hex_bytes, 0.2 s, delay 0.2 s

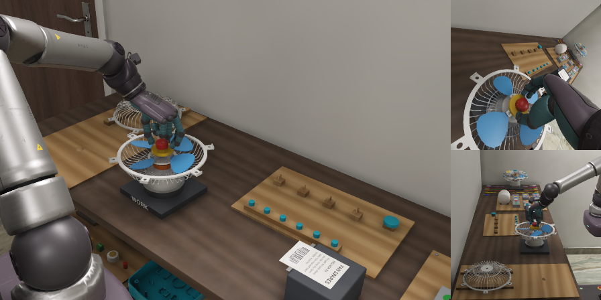R -135 594 1017, -1 100 0, 99 0 -16, 39, tips 15 20 124, 24 73 125, 7 74 125, -10 40 66, -21 39 59. Base. Camera 751, 2 52 86, 100 -3 0

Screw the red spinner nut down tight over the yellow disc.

7FE7FD7FB7FE7FA3FA990800800800800800800800800800800800800800800800800800800
